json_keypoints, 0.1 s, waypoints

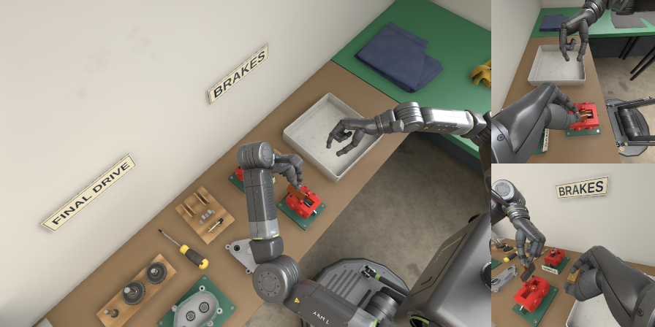R 475 -149 996, 6 71 -71, 98 9 18, 11, tips 15 28 124, 15 65 125, 6 44 75, -10 40 66, -22 39 60. L 484 16 982, -54 7 -84, -23 94 23, 0, tips 16 -40 125, 17 -54 126, 6 -45 65, -10 -42 58, -22 -41 53. Base. Camera 310 411 1904, 32 -33 -89, -73 -69 -1
{"right": {"points": [467.4, -233.7, 1080.4, 459.5, -150.5, 992.8, 490.2, -147.6, 998.4], "thumb": [15.2, 28.0, 124.5], "index": [15.2, 65.1, 125.3], "middle": [6.1, 43.5, 74.7], "ring": [-10.1, 39.9, 66.4], "little": [-21.6, 39.1, 60.0]}, "left": {"points": [549.1, 7.7, 1082.3, 481.4, 25.7, 984.4, 486.1, 6.8, 979.7], "thumb": [16.2, -40.2, 125.0], "index": [16.8, -54.1, 126.2], "middle": [6.4, -44.5, 65.3], "ring": [-9.7, -41.7, 58.2], "little": [-21.7, -40.6, 52.6]}, "base": [0.0, 0.0, 0.000]}

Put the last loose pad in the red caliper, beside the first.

{"right": {"points": [467.0, -233.2, 1080.3, 459.1, -150.2, 992.6, 489.8, -147.3, 998.2], "thumb": [15.3, 28.0, 124.5], "index": [14.6, 65.5, 125.4], "middle": [6.0, 43.4, 74.8], "ring": [-10.1, 39.9, 66.6], "little": [-20.8, 39.4, 59.4]}, "left": {"points": [541.3, -4.2, 1081.1, 474.8, 19.3, 983.5, 477.9, 0.1, 978.8], "thumb": [18.0, -49.0, 122.1], "index": [17.8, -45.2, 123.5], "middle": [6.4, -44.5, 65.2], "ring": [-9.8, -41.8, 58.0], "little": [-21.4, -40.6, 52.6]}, "base": [0.5, 0.4, 0.000]}
